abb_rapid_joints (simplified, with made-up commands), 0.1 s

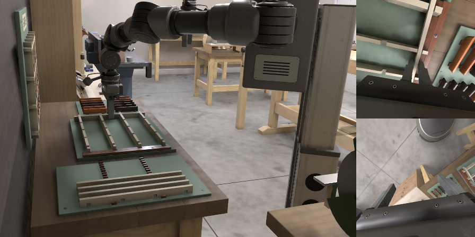R joints -24 136 26 128 -58 28 156, 400 -382 264, 0 0 -100, 0 100 0, 110. L joints 89 -16 -120 41 -69 21 2, 610 -19 23, 1 -1 -100, 51 -86 1, 15. Torso joints 792. Camera 101 1230 437, 19 -93 -30, -98 -21 4
T_ROB_R: MoveAbsJ [-24.0,135.9,26.3,127.8,-58.0,27.9,156.4], v10, fine, tool0;
T_ROB_R: g_MoveTo 110.0;
T_ROB_L: MoveAbsJ [89.3,-15.9,-119.6,40.9,-68.6,21.2,1.9], v10, fine, tool0;
T_ROB_L: g_MoveTo 15.1;
Set_torso [792.1];

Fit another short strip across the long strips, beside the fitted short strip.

T_ROB_R: MoveAbsJ [-24.0,135.9,26.3,127.9,-58.0,27.9,156.5], v10, fine, tool0;
T_ROB_L: MoveAbsJ [90.9,-14.3,-117.8,44.3,-69.6,20.0,3.0], v150, fine, tool0;
T_ROB_L: g_MoveTo 22.1;
